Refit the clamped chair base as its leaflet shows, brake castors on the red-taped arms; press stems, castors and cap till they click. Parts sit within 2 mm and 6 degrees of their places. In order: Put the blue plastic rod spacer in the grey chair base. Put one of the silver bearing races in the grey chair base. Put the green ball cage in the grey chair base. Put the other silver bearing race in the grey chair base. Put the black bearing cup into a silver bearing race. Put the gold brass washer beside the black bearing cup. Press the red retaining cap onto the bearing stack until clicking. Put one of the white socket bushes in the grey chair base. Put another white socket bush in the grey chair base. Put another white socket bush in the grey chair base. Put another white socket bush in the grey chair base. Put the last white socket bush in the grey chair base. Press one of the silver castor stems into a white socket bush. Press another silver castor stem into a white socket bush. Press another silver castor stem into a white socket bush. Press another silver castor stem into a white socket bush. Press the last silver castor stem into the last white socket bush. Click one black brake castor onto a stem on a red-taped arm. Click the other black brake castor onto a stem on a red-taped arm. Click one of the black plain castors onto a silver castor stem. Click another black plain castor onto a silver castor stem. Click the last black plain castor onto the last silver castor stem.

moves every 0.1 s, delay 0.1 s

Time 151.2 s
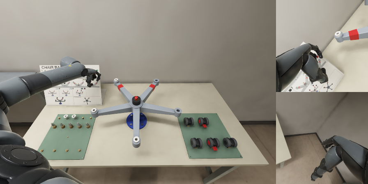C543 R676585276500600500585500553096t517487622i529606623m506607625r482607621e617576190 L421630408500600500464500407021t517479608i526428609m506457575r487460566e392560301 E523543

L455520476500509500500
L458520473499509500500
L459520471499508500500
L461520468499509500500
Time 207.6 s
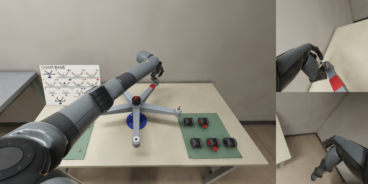C543 R676585276500600500585500553096t517487622i529606623m506607625r482607621e617576190 L530625420505600504434507425011t517473608i526435609m506457573r487459564e463579325 E523543

hold
L500498500m500500501
L500491500
L499484500
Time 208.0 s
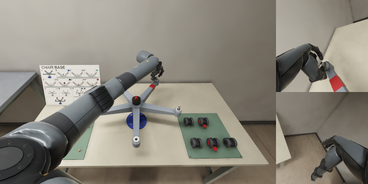C543 R676585276500600500585500553096t517487622i529606623m506607625r482607621e617576190 L530624420505600504434506425011t517473608i526435609m506456575r487460567e463579325 E523543

L495482498
L488483495
L477488490
L465492485499500500500e456512495
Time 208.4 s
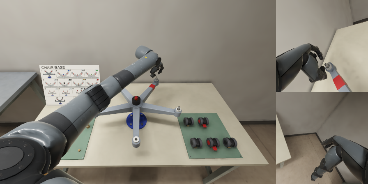C543 R676585276500600500585500553096t517487622i529606623m506607625r482607621e617576190 L526617419505600505434507425011t517473608i526435609m506456575r487460567e455580326 E523543

L455497480
L450500478
L448504477
L448505477498500501500
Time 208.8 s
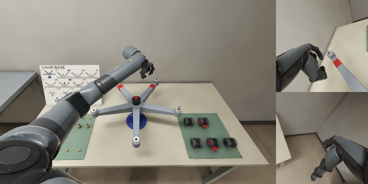C543 R676585276500600500585500553096t517487622i529606623m506607625r482607621e617576190 L507616410505600505435507425011t517473608i526435609m506456575r487460567e432587319 E523543

L449506478
L450507478
L449509478
L448509478498499501500
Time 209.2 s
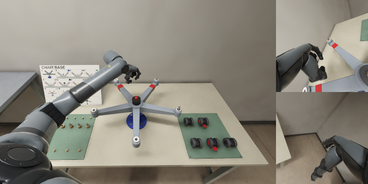C543 R676585276500600500585500553096t517487622i529606623m506607625r482607621e617576190 L485619400504600504435505425011t517473608i526435609m506456575r487460567e413589308 E523543

L448509478
L449509478
L449510478
L449510478
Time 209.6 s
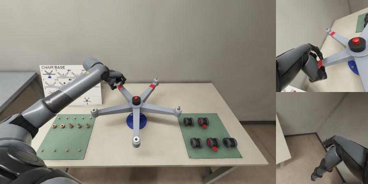C543 R676585276500600500585500553096t517487622i529606623m506607625r482607621e617576190 L463622391503600503435504424011t517473608i526435609m506456575r487460567e397587294 E523543

L449511478
L449512478498500501500
L450513479
L450513479
